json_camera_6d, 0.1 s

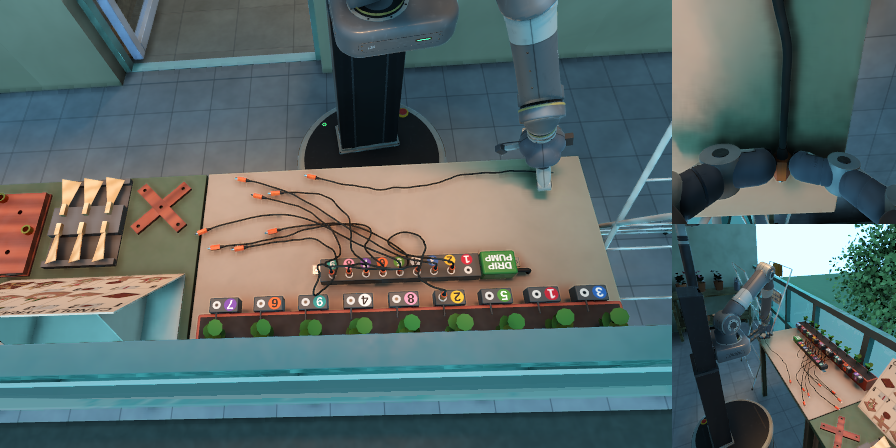R 534 -135 1129, 40 40 82, 12 -91 39, 9, tips 0 -18 157, 30 125 157, 0 14 160, -30 125 156. Base. Camera 1009, -7 -41 -91
{"arm": {"position": [0.534, -0.135, 1.129], "rotation": [-0.908, 0.060, 0.414, 0.117, -0.914, 0.389], "gripper": 0.009, "thumb": [0.000, -0.018, 0.157], "index": [0.030, 0.125, 0.157], "middle": [0.000, 0.014, 0.160], "ring": [-0.030, 0.125, 0.156]}, "base": [0.000, 0.000, 0.000]}

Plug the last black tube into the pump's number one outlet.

{"arm": {"position": [0.534, -0.136, 1.127], "rotation": [-0.908, 0.060, 0.414, 0.116, -0.914, 0.388], "gripper": 0.003, "thumb": [0.000, -0.017, 0.157], "index": [0.030, 0.125, 0.157], "middle": [0.000, 0.010, 0.160], "ring": [-0.030, 0.125, 0.157]}, "base": [0.000, 0.000, 0.000]}
